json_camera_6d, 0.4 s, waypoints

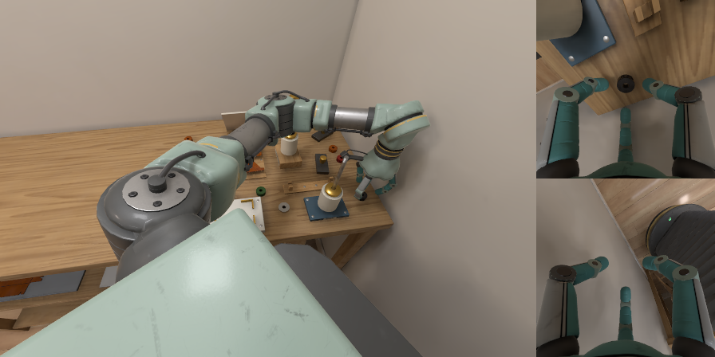R 381 581 78, 0 63 77, -62 -61 50, 56, tips 0 -36 147, 31 18 147, -31 18 147. L 298 30 615, 4 63 77, -22 -75 62, 56, tips 0 36 146, 31 -18 147, -31 -18 147. Base. Head 52 51. Camera 544, 0 -63 -77
{"right": {"position": [0.381, 0.581, 0.078], "rotation": [-0.788, 0.477, -0.389, -0.615, -0.608, 0.501], "gripper": 0.056, "thumb": [0.000, -0.036, 0.147], "index": [0.031, 0.018, 0.147], "middle": [-0.031, 0.018, 0.147]}, "left": {"position": [0.298, 0.030, 0.615], "rotation": [-0.974, 0.197, -0.112, -0.223, -0.750, 0.623], "gripper": 0.056, "thumb": [0.000, 0.036, 0.146], "index": [0.031, -0.018, 0.147], "middle": [-0.031, -0.018, 0.147]}, "base": [0.000, 0.000, 0.000], "head": [0.909, 0.884]}

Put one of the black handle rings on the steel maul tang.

{"right": {"position": [0.381, 0.581, 0.078], "rotation": [-0.788, 0.477, -0.388, -0.615, -0.608, 0.502], "gripper": 0.056, "thumb": [0.000, -0.036, 0.147], "index": [0.032, 0.018, 0.147], "middle": [-0.032, 0.018, 0.147]}, "left": {"position": [0.299, 0.043, 0.631], "rotation": [-0.974, 0.197, -0.111, -0.223, -0.755, 0.616], "gripper": 0.043, "thumb": [0.000, 0.029, 0.146], "index": [0.024, -0.014, 0.147], "middle": [-0.024, -0.014, 0.147]}, "base": [0.000, 0.000, 0.000], "head": [0.908, 0.884]}
